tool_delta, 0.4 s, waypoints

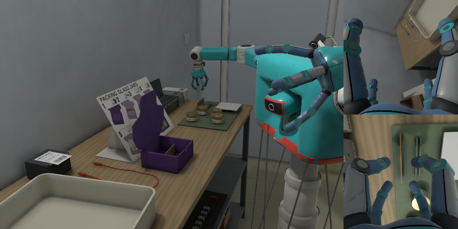R 158 441 1815, 12 95 27, 35 22 -91, 46, tips 0 -29 123, 30 0 123, 0 30 123, -29 0 123. L 179 137 529, -92 37 12, 25 32 91, 126, tips 0 73 123, 73 0 123, 0 -73 123, -73 0 123. Base. Camera 584, -1 32 95, 100 3 0

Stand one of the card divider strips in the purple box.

R502496500501500498499t500500500i500500500m500500500r500500500 L500500500 B500500500
